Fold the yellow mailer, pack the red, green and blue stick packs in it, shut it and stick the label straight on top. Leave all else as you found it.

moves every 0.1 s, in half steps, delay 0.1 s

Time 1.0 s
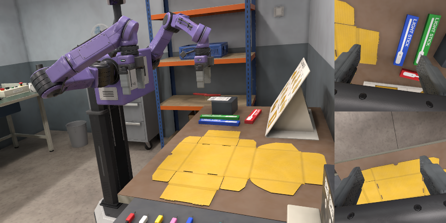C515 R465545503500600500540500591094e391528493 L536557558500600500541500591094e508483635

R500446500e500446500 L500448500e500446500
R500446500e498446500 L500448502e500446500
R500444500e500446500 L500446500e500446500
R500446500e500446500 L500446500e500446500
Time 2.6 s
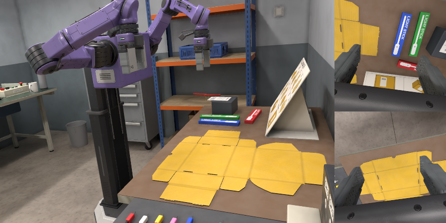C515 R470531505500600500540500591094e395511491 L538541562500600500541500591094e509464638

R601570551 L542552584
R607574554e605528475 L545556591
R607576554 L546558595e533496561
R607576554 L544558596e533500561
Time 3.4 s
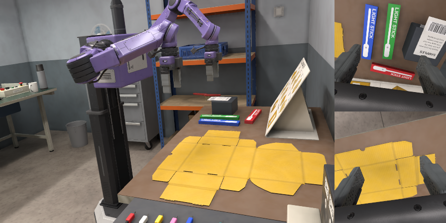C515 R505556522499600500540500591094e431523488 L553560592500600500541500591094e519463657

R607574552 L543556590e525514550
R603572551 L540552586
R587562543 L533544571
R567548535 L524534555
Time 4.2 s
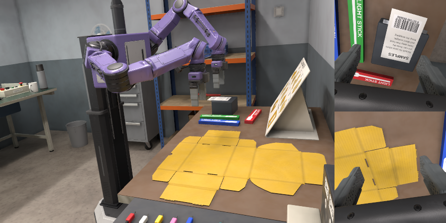C515 R527572533500600500540500592094e453533497 L561572610500600500541500591094e524467667

hold
hold
Le511510516
Le526530540
Le540552562
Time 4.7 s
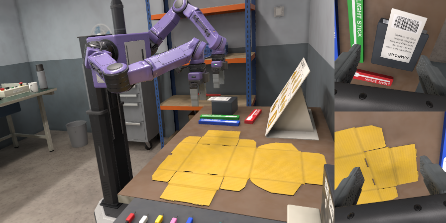C515 R527572533500600500540500591094e452533497 L561572610500600500541500591094e526468669

L500502500e545568571
Le545578571
Le542584566
Le537588558
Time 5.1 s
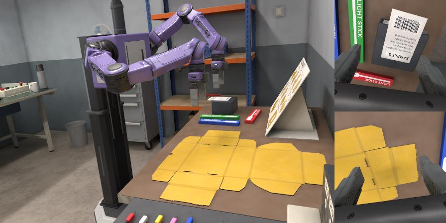C515 R527572533500600500540500591094e452533497 L561572610500600500541500591094e533480680

Le532592551
Le526594544
Le521596539
Le517594527
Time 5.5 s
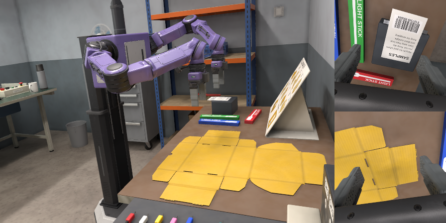C515 R527572533500600500540500591094e452533497 L561572610500600500541500591094e538495688

L500500502e510576523
hold
hold
hold
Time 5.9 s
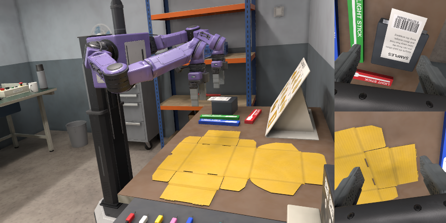C515 R527572533500600500540500591094e452533497 L561572610500600500541500591094e539505691

hold
hold
Re499474492
Re500450488
Re499428484
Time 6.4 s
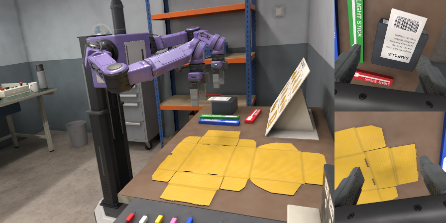C515 R527572533500600500540500591094e452530496 L561572610500600500541500591094e539505691

R500498500e500428488
Re498426490
Re501426494
Re502424500 Le500498500
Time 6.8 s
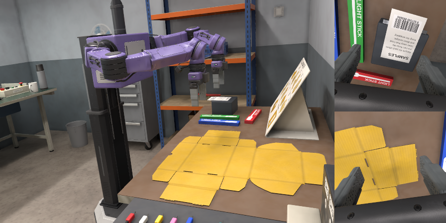C515 R527572533500600500540500591094e452518494 L561572610500600500541500591094e539505690

Re503422504
Re505432507
hold
hold
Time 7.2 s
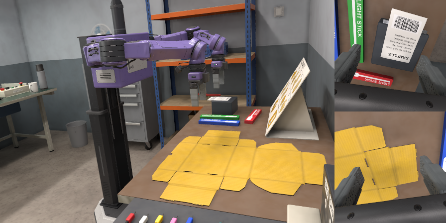C515 R527572533500600500540500591094e453506495 L561572610500600500541500591094e539505690

hold
hold
hold
B500500496
B500500489
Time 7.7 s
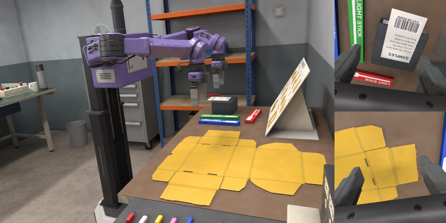C515 R527572533500600500540500591094e453506495 L561572610500600500541500591094e540505690

B500500479
B500500470
R497500496 L499500496 B500500461
B500500454
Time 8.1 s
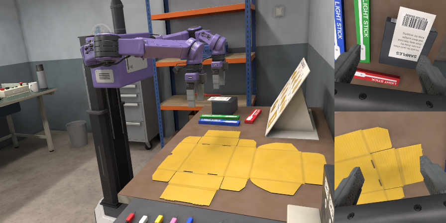C515 R521572527500600500546500589094e443506494 L560572602500600500546500589094e544505682

B500500447
L498498498 B500500440
B500500433
R498500498500502500500 L498498498 B500500427
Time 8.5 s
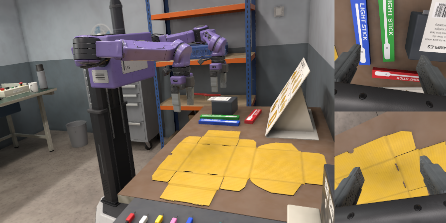C515 R505572514500600500559500581094e422506493 L556572582500600500559500581094e552505662

B500500422
L500500498 B500500418
B500500415
B500500412
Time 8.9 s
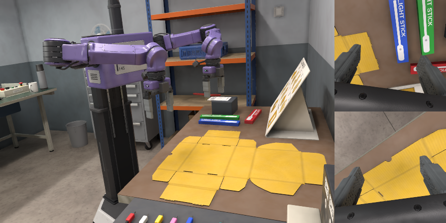C515 R480572499500600500576500565094e393506498 L544572555500600500575500566094e558505633

B500500410
B500500409
B500500410
B500500411
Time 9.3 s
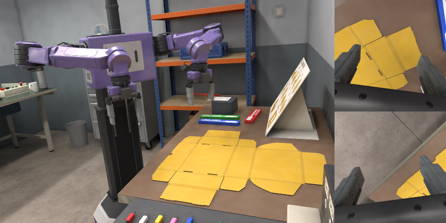C515 R448572491500600500590500545094e363506511 L523572529500600500589500545094e556505601

B500500412
B500500414
B500500418
B500500423
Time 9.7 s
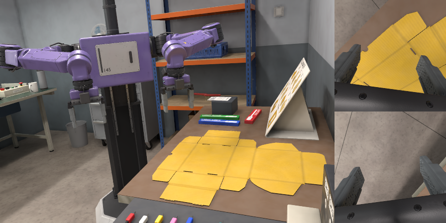C515 R415572490500600500598500522094e338506530 L498572509500600500597500522094e548505571

B500500428
B500500434
B500500441
B500500448
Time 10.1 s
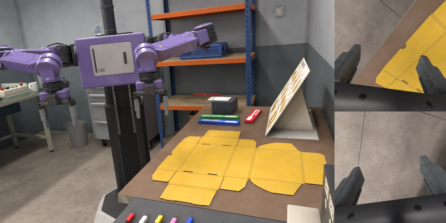C515 R389572495500600500600500502094e322506548 L474572497500600500600500503094e536504550

R502498500 L502500502 B500500455
B500500463
B500500472
R502500500 B500500481
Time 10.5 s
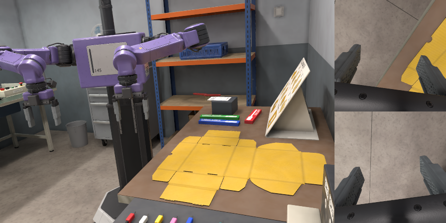C515 R374572501500600500600500490094e315506560 L459572493500600500600500491094e527505539

R502500500500498500500 B500500489
R504500499 L504500501 B502500496
B509500500
L502500500 B519500501
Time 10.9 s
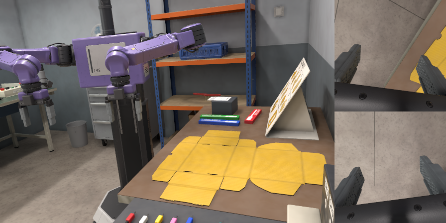C515 R371572502500600500599500488094e314506561 L456572492500600500599500488094e526505536

B531500500
B541500500
B550500500
B557500500
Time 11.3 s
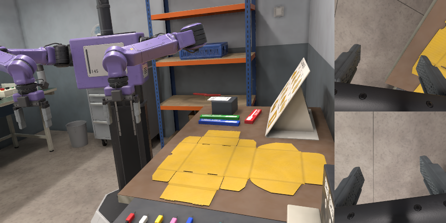C515 R370572489500600500599500488094e312506546 L454572479500600500599500488094e524504521

B563500500
B568500500
B572500499
B575500499
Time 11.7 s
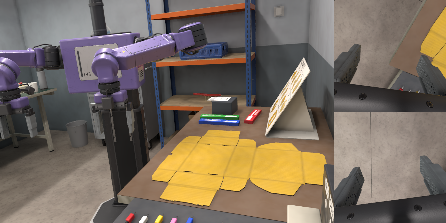C515 R367572464500600500599500488094e309506520 L451572454500600500599500488094e521504494

B575500499
B573500500
B569500500
B565500500
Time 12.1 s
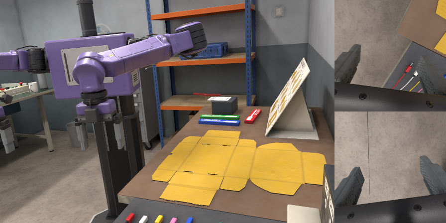C515 R363572434500600500599500488094e305506491 L447572424500600500599500488094e517504465

B559500499
B552500499
B543500500
B534500500
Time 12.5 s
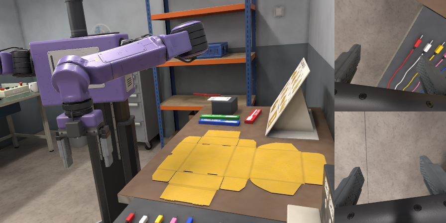C515 R360572411500600500599500488094e302506470 L444572401500600500599500488094e514504444

B523500500
B512500500
B504500502
B500500508
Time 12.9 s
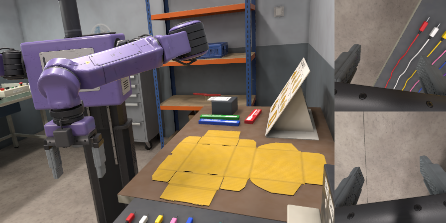C515 R359572403500600500599500488094e302506463 L443572393500600500599500488094e514504437

B499500516
B499500526
L504500499 B500500535
R504500497 L504500499 B500500543
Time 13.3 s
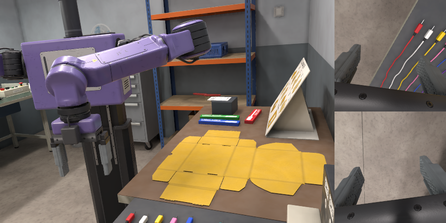C515 R365572401500600500600500493094e306506457 L450572395500600500600500493094e519504444

B500500550
L502500502 B500500557
B500500563
B500500569
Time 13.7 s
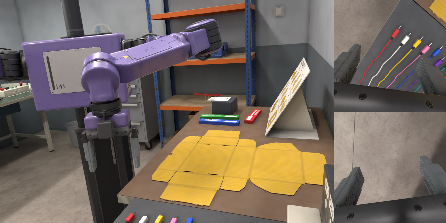C515 R384572395500600500600500507094e318506440 L468572401500600500600500507094e530504461

B500500575
L502500502 B500500580
R502500502 B500500584
B500500586
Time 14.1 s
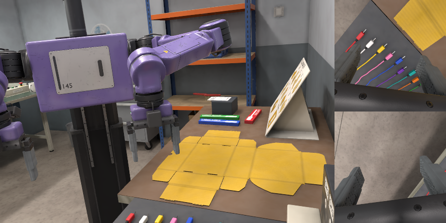C515 R412572391500600500596500528094e338506421 L493572415500600500596500528094e541504487

B500500589
B500500590
B500500591
B500500591
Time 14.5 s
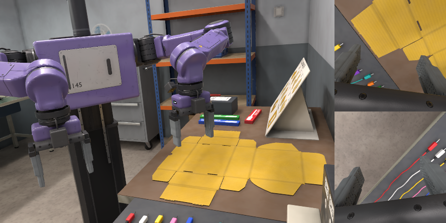C515 R445572393500600500586500551094e366506404 L518572437500600500586500551094e547504519

B500500590
B500500588
B500500584
B500500581
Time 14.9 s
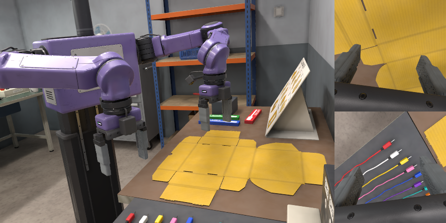C515 R476572404500600500571500570094e397506396 L536572464500600500571500570094e544504551

B500500576
B500500571
B500500565
B500500559
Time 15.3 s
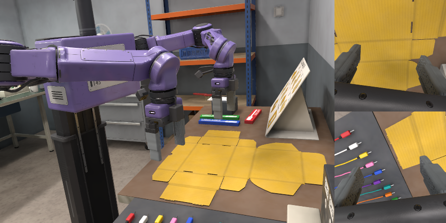C515 R499572419500600500555500584094e423506394 L546572490500600500555500583094e536504576

R498500498 L500498498 B500500552
B500500544
B500500536
L498500498 B500500528
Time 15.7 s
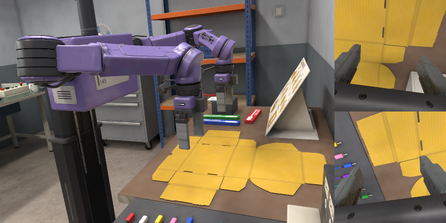C515 R513572432500600500543500590094e439506396 L549572509500600500543500590094e528504590

B500500519
R498498498 L498500498 B500500511
R497498496 L499500496
hold
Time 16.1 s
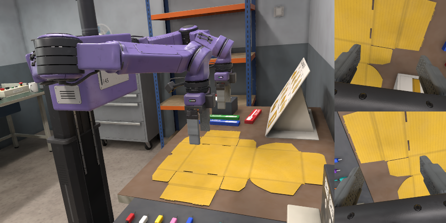C515 R517572436500600500538500592094e444506397 L550572515500600500538500592094e526504594

hold
hold
hold
R509516496500500500460 L511516496498500500460
